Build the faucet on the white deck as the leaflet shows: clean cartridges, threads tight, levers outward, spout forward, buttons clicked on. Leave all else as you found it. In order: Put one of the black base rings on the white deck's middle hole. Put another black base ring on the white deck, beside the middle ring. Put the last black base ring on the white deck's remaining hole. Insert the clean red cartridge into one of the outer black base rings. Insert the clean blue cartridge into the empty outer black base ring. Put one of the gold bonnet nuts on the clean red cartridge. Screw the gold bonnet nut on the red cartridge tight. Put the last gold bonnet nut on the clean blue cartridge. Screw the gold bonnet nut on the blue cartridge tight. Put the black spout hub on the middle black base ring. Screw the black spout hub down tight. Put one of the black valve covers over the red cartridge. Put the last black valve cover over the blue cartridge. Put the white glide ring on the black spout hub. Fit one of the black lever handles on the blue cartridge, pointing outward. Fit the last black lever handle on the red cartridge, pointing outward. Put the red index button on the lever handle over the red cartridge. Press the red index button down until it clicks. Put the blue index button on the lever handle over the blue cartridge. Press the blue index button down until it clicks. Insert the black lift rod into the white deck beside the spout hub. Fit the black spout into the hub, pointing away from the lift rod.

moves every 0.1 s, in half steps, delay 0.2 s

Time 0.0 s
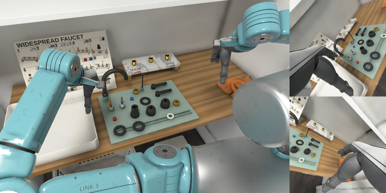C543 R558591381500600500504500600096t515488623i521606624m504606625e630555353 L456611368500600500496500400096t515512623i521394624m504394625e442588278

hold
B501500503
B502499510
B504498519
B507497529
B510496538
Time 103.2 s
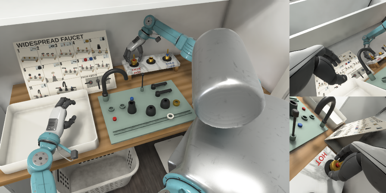C543 R486653486500600500407500463038t515520625i521573626m504573625e554612447 L431639378516551584508584447040t515481624i521425625m504426625e453652263

Rt500500499i500494500m500499500
Rt500503499i500498499m500499499
Rt501513497i499494498m500496498
Rt501518496i499491497m500495498
R501500501500502500500t501516496
R500500503500516500500i499490497m501494498
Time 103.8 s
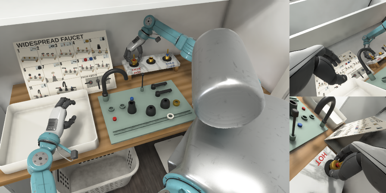C543 R486653486500600500407500463029t515525624i521568625m504570625e554612447 L431639378516551584508584447040t515481624i521425625m504426625e453652263

R499500501500536500500t500515496
R499500501500562500500t501518495i499488497m501493498e583516523
R499500501500584500500t501520494i499487497
R499500501501596501500t501521493i499486496m500492498
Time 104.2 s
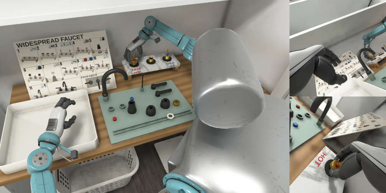C543 R486653486501600500403500474027t516526624i521568625m504569625e560615449 L431639377516551584508584447040t515481624i521425625m504426625e453652263

R499500501501598501500
R499500501501600501500t501521494e511508500
R499500504500604500500
R499500504499608501500
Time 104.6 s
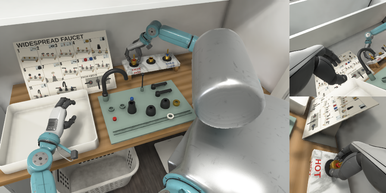C543 R485653486501600500407501537027t516527624i521568625m504569625e574615452 L431638377516551584508584447040t515481624i521425625m504426625e453652263

R499500504501610501500
R499500504503610500500t500518495i500488497m500493498
R501500504500608500500t500516495i500490497m500494498e411484475
R501500504500604500500t500515496i499491498m500495498
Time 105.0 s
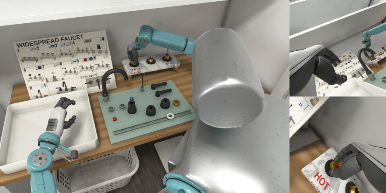C543 R484653486500600499459501591027t516527624i521567625m504569625e566616451 L431639377516551584508584447040t515481624i521425625m504426625e453652263

R503500503501596499500
R503500500501574499500i499492498
R503500500501538499500t501516496i500491498
Rt501518495i499489497m501494498
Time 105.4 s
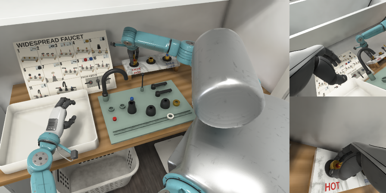C543 R484653487500600500532500595027t515526624i521567625m504569625e546614443 L431639378516552584508584447040t515481624i521425625m504426625e453652263

R503500500500500500500t501521494i499488496m501493498
Ri499487496
Rt500512497i499493498m500496499
R503500500500496500500t500501500i500499500m500499500
R503500500500490500500t500499500i500501500m500501500
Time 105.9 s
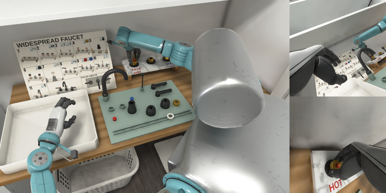C543 R484653487500600500548500588027t515526624i522567625m504569625e541613440 L431639378516552584508584447040t515481624i521425625m504426625e453652263

R501500499500478500500t500499500i500502500m500502500
R501500499497454500500t500499500i500502500m500503500e552502531
R501502499497422500500t499498500i500503500m500503500
R501502499499400501500t499495500i500505500m500504500
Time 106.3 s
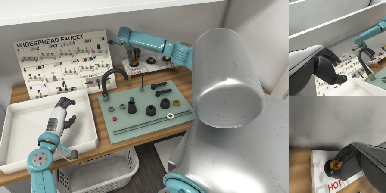C543 R484653487500600501542499591031t516524625i522569625m504570625e543614442 L431639378516551584508584447040t515481624i521425625m504426625e453652263

R500502497499390501500t499495500m500502500
R501498496499388501500t500497500i499502500e593502527
R501498496500388500500
R501498496499390501500
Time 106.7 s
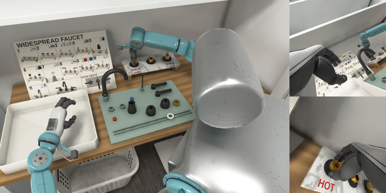C543 R485653487501600500479500598040t515519625i522574625m504575625e561615450 L431638378516551584508584447040t515481624i521425625m504426625e453652263

R501500499499392501500
R501498501500396503500
R501498501500398503500
R500498500499402501500
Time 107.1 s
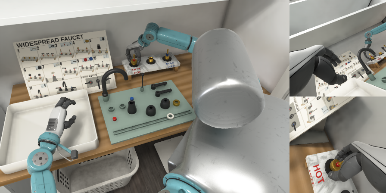C543 R485653486502600500422501562041t515519625i521574625m504575625e573616452 L431638378516551584508584447040t515481624i521425625m504426625e453652263

R500500500500416500500
R500500500501430501500
R501500501501442501500
R501498501500466500500
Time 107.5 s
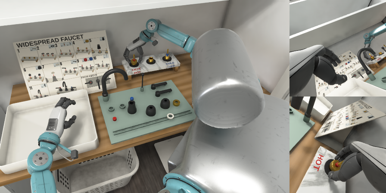C543 R485653487501600500400501496041t515519625i521574625m504575625e565616451 L431639378516552584508584447040t515481624i521425625m504426625e453652263

hold
hold
R501502501
hold
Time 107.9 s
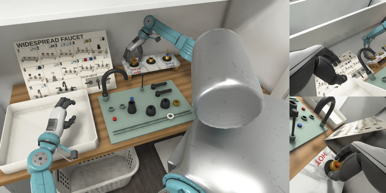C543 R485653486500600500407500463041t515519625i521574625m504575625e554612447 L431639377516552584508584447040t515481624i521425625m504426625e453652263

hold
Rt500505500i500496500m500497500
Rt500506500i500495500m500495500
Rt500506500i500495500m500495500
